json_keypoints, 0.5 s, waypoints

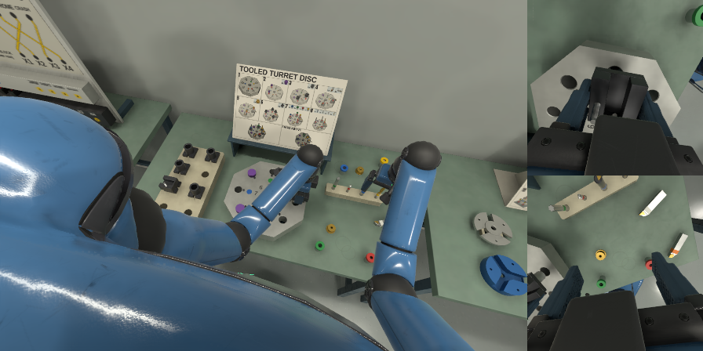R 575 -129 1075, 10 2 -99, 0 -100 -2, 94. L 510 107 969, 0 0 -100, -97 -25 0, 60. Base. Head 28 58. Camera 92 33 1742, 46 25 -85, 48 -88 0
{"right": {"points": [562.4, -131.3, 1194.8, 574.5, -72.1, 1076.5, 574.8, -186.1, 1074.4]}, "left": {"points": [509.6, 107.5, 1088.8, 470.9, 97.2, 968.8, 548.6, 117.6, 968.8]}, "base": [0.0, 0.0, 0.000], "head": [0.497, 1.016]}

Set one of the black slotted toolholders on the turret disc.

{"right": {"points": [561.5, -131.6, 1195.3, 573.7, -72.3, 1077.0, 573.9, -186.3, 1074.9]}, "left": {"points": [510.6, 106.0, 1069.2, 476.8, 98.1, 949.2, 543.7, 115.6, 949.1]}, "base": [-0.1, -0.1, 0.000]}
